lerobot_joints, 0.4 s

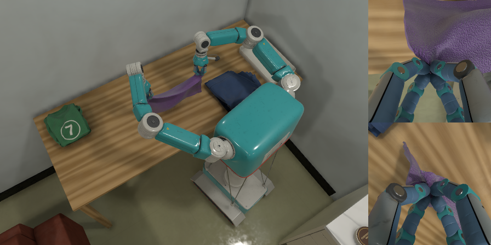R joints 106 32 -68 78 114 -97 -15, 449 -18 1038, -13 12 -98, 6 99 12, 5, tips 0 -8 123, 10 0 123, 0 10 123, -7 0 123. L joints 109 62 -90 71 -59 101 -24, 517 303 1039, -16 -7 -98, 55 -83 -3, 3, tips 0 9 122, 8 0 123, 0 -7 122, -9 0 121. Torso joints 353. Base. Camera -245 728 2351, 35 -32 -88, -67 -74 0
{"right_j1.pos": 106.5, "right_j2.pos": 32.3, "right_j3.pos": -67.6, "right_j4.pos": 77.7, "right_j5.pos": 113.6, "right_j6.pos": -97.0, "right_j7.pos": -15.3, "right_grip.pos": 4, "right_thumb_x.pos": 0.0, "right_thumb_y.pos": -8.5, "right_thumb_z.pos": 122.5, "right_index_x.pos": 9.5, "right_index_y.pos": 0.0, "right_index_z.pos": 123.0, "right_middle_x.pos": 0.0, "right_middle_y.pos": 10.3, "right_middle_z.pos": 122.9, "right_ring_x.pos": -7.0, "right_ring_y.pos": 0.0, "right_ring_z.pos": 123.2, "left_j1.pos": 109.1, "left_j2.pos": 61.9, "left_j3.pos": -90.4, "left_j4.pos": 71.2, "left_j5.pos": -59.3, "left_j6.pos": 101.0, "left_j7.pos": -24.4, "left_grip.pos": 2, "left_thumb_x.pos": 0.0, "left_thumb_y.pos": 9.4, "left_thumb_z.pos": 122.4, "left_index_x.pos": 7.9, "left_index_y.pos": 0.0, "left_index_z.pos": 122.7, "left_middle_x.pos": 0.0, "left_middle_y.pos": -6.9, "left_middle_z.pos": 121.6, "left_ring_x.pos": -8.5, "left_ring_y.pos": 0.0, "left_ring_z.pos": 121.2, "t1.pos": 353.4, "forward.pos": 0.0, "left.pos": 0.0, "turn_left.pos": 0.0}

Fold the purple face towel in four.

{"right_j1.pos": 106.9, "right_j2.pos": 34.1, "right_j3.pos": -68.5, "right_j4.pos": 85.4, "right_j5.pos": 115.3, "right_j6.pos": -93.9, "right_j7.pos": -10.1, "right_grip.pos": 0, "right_thumb_x.pos": 0.0, "right_thumb_y.pos": 22.5, "right_thumb_z.pos": 94.6, "right_index_x.pos": -32.5, "right_index_y.pos": 0.0, "right_index_z.pos": 77.0, "right_middle_x.pos": 0.0, "right_middle_y.pos": -30.7, "right_middle_z.pos": 78.9, "right_ring_x.pos": 33.8, "right_ring_y.pos": 0.0, "right_ring_z.pos": 76.3, "left_j1.pos": 109.5, "left_j2.pos": 67.7, "left_j3.pos": -90.5, "left_j4.pos": 82.1, "left_j5.pos": -60.0, "left_j6.pos": 99.1, "left_j7.pos": -19.8, "left_grip.pos": 0, "left_thumb_x.pos": 0.0, "left_thumb_y.pos": -22.5, "left_thumb_z.pos": 94.4, "left_index_x.pos": -31.8, "left_index_y.pos": 0.0, "left_index_z.pos": 78.0, "left_middle_x.pos": 0.0, "left_middle_y.pos": 30.9, "left_middle_z.pos": 79.1, "left_ring_x.pos": 29.4, "left_ring_y.pos": 0.0, "left_ring_z.pos": 80.7, "t1.pos": 351.7, "forward.pos": 0.0, "left.pos": 0.0, "turn_left.pos": 0.0}
